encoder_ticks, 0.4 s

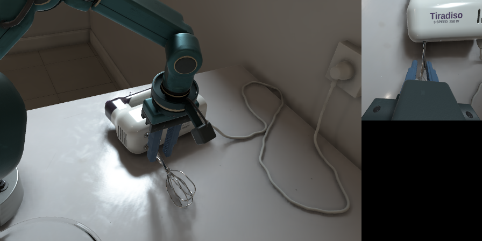R joints 13 36 85 13 62 -111, 308 -66 58, 0 20 -98, 100 3 0, 20. Camera 85 -486 534, 40 65 -64, 88 -46 9
2196,2463,3012,2192,2756,784,20

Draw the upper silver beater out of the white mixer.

2189,2482,3037,2196,2710,784,20
